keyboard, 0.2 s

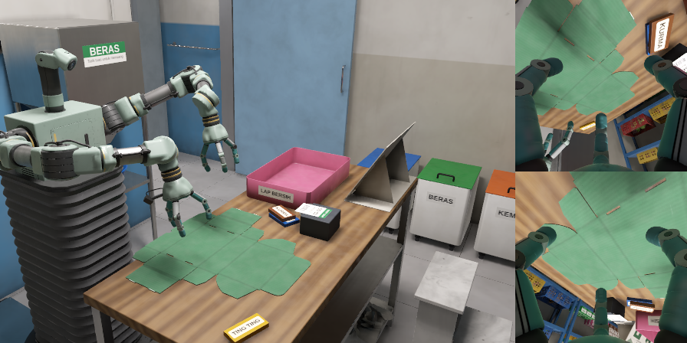R -211 673 1217, 27 95 -12, 12 9 99, 115, tips 0 -66 147, 57 33 146, -57 33 147. L -123 586 1488, 23 96 -15, 73 -7 68, 105, tips 0 64 148, 51 -29 148, -51 -29 148. Base. Camera 1664, 0 38 93, 100 -1 0

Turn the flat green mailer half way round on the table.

R> d18 f5 s16 k2 q3 l5 L> d26 f17 s23 k2 e4 l4 z5 middle 1 0 0
